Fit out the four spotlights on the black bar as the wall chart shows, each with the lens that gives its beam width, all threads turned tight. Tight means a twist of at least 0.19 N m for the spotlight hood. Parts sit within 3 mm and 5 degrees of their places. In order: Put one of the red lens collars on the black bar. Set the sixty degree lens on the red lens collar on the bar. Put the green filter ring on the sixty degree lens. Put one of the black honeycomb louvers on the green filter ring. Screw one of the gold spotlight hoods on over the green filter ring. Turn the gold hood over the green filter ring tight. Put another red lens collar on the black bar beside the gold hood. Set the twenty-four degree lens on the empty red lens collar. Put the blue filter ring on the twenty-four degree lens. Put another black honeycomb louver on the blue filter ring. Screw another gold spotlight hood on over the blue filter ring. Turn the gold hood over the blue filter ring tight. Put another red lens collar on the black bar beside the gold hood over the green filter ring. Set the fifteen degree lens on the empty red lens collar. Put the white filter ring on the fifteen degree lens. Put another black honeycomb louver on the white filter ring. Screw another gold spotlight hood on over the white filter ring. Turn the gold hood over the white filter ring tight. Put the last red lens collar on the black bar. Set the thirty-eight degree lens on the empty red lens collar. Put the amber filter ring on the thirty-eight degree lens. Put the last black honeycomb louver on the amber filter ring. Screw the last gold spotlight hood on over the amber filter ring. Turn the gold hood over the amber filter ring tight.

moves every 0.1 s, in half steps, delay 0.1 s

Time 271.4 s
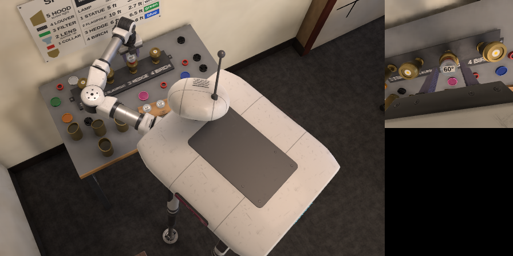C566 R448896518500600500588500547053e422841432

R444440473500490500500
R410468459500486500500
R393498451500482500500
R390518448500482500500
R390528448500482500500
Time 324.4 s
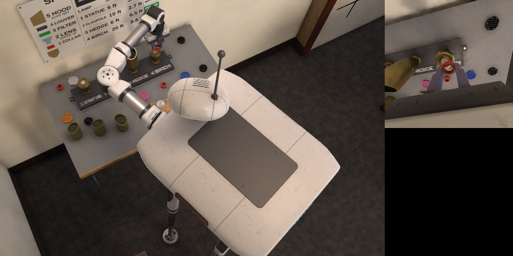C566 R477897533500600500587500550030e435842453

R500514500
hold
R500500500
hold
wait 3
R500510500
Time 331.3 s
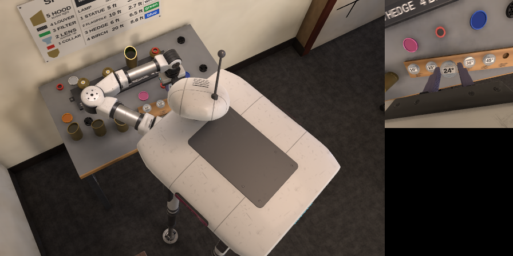C566 R496902484500600500590500543041e422843432

R457470604500496500500
R457476606503496501500
R455478607503496501500
R455478607503496501500
R457480600501496502500
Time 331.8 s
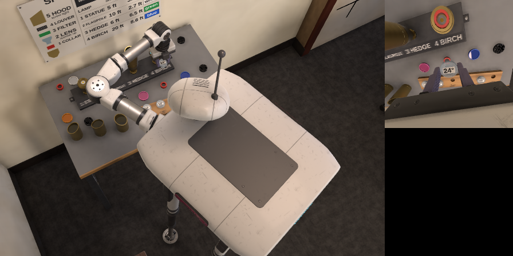C566 R484894512501600499588500547041e427839441

R462484591501496502500
R468492576
R476500557503498501500
R484510535
R493514516
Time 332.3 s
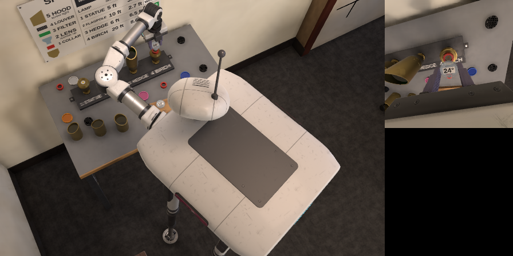C566 R476891532501600500587500549041e434838452

R497510503
hold
hold
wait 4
R501512502
R501522502
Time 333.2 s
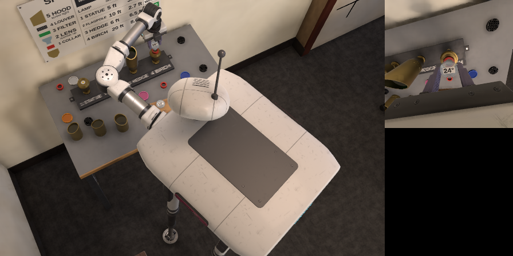C566 R475893533500600500587500549041e434839453

R500528500
R502526499
R502518499
R500510500
R500506500
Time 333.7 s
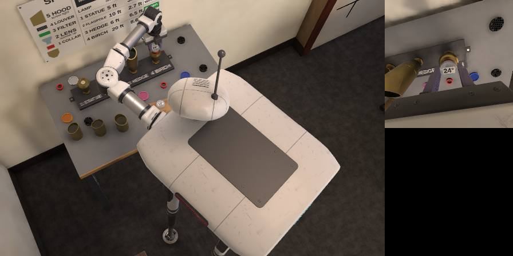C566 R475899533500600500587500549041e434842453

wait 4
R500500500
hold
hold
hold
R500500500500500500512
hold
hold
hold
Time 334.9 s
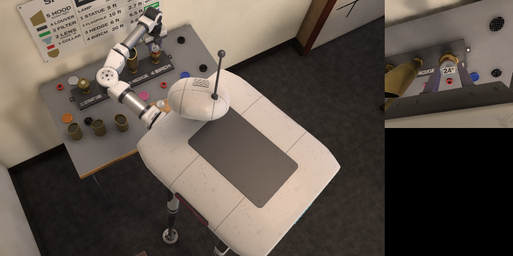C566 R475899533500600500587500549041e434843453

hold
hold
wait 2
R500490500500500500512
R502478499
R512458493
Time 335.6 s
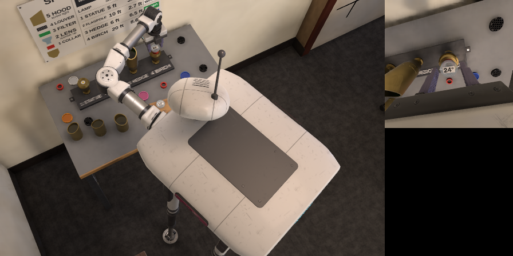C566 R475897533500600500587500549053e434842453

R530450483
R559474469
R586508456
R596532450
R596544450500502500500
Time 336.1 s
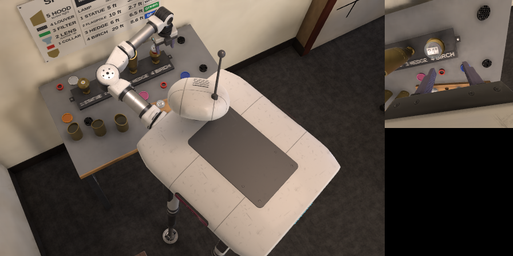C566 R490892526500600500587500549065e435838454

R590556452
R582566458
R561578469
R539582480
R520574490
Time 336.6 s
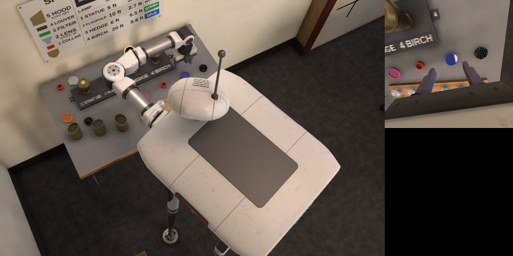C566 R511910515500600500588500548065e440844460

R507560495
R502542499
R500526500
hold
hold
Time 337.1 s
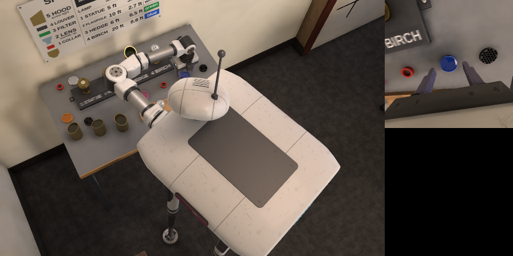C566 R512922514500600500588500548065e441851461

R500500500
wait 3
R500508500
R502518499
R503524501
R503526501
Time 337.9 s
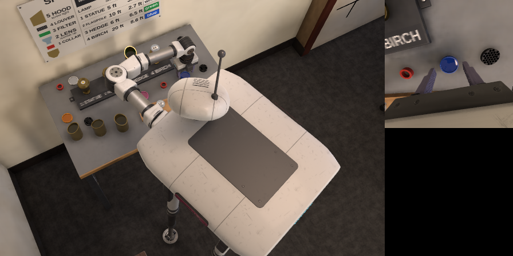C566 R512924514500600500588500548065e441852461

R500520500
R499512498500500500476
R500506500
hold
hold
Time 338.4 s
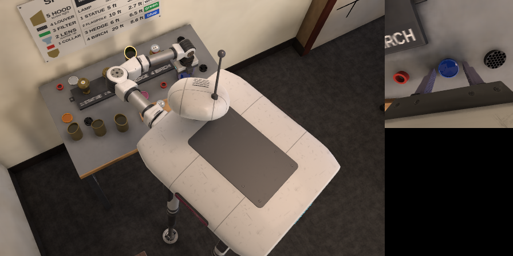C566 R513929514500600500588500548065e441855462

hold
hold
hold
hold
R500488500
R500472500
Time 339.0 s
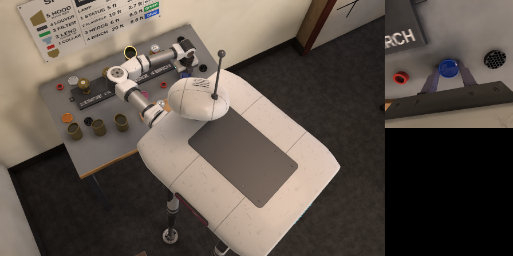C566 R513929515500600500588500548047e441855462

R498446501e497480497
R494424502
R480406510
R461398520
R439408531
